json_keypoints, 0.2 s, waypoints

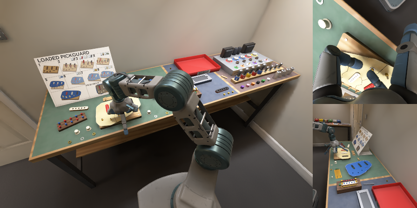R 544 212 36, 18 -1 -98, 1 100 -1, 20, tips 0 -20 128, 124 0 138, 0 20 128, -124 0 138. Base. Head -13 47. Camera 18 145 647, 67 -16 -73, -23 -97 0
{"arm": {"points": [523.0, 213.1, 154.3, 544.2, 191.5, 36.5, 544.6, 231.9, 36.1], "thumb": [0.0, -19.8, 127.6], "index": [123.9, 0.0, 138.3], "middle": [0.0, 19.6, 127.6], "ring": [-123.8, 0.0, 138.3]}, "base": [0.0, 0.0, 0.000], "head": [-0.230, 0.813]}

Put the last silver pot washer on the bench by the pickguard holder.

{"arm": {"points": [527.7, 247.4, 138.6, 549.7, 225.3, 21.0, 551.7, 266.3, 20.8], "thumb": [0.0, -19.6, 127.5], "index": [124.0, 0.0, 137.9], "middle": [0.0, 19.7, 127.6], "ring": [-124.0, 0.0, 138.8]}}
